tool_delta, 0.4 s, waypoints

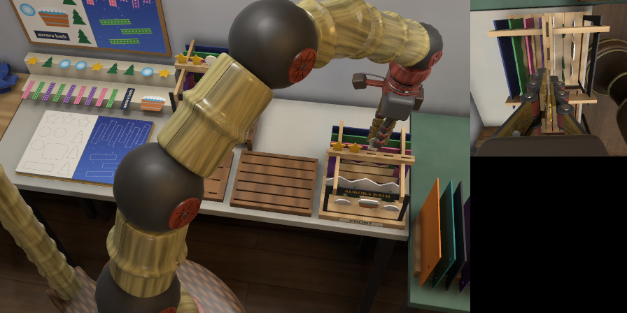R 255 967 742, -10 99 2, -19 1 -98, 2. Base. Camera 1172, -5 81 59, 100 6 0

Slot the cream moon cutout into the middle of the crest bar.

R500501508500501500498 B500500500
